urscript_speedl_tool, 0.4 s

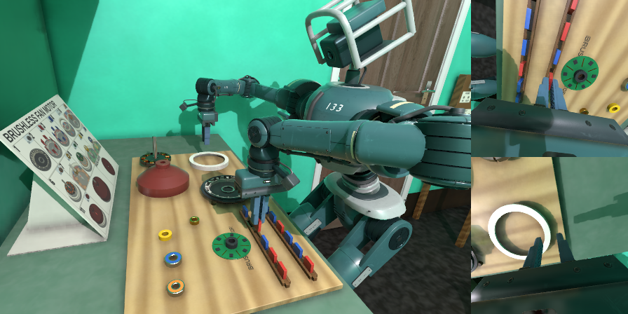R -101 353 1027, 1 100 0, -30 1 95, 28. L 70 368 533, 0 100 0, -93 0 -36, 6. Base. Camera 431, 2 38 93, 100 -5 0

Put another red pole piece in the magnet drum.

speedl(in_tool([0.000, 0.000, 0.000, 0.00, 0.00, 0.00]), a=5) # right
rq_move(189) # right
speedl(in_tool([-0.150, -0.023, -0.064, 0.00, 0.00, -0.64]), a=5) # left
rq_move(255) # left
set_base([0.000, 0.000, 0.000])
